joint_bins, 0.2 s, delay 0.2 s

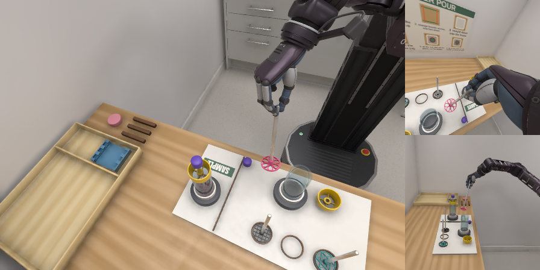R joints 131 52 -117 88 -100 72 -93, 589 -300 331, 25 25 -94, 70 -72 0, 0, tips 13 33 104, 20 48 105, 5 41 105, -8 35 52, -18 33 47. Torso joints 669. Base. Camera 896 -268 677, -46 -34 -82, -43 89 -12

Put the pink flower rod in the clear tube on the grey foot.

127 122 129 133 127 130 139 1 128 128 128 128 128 128 128 128 128 128 128 128 128 128 128 128 128 128 128
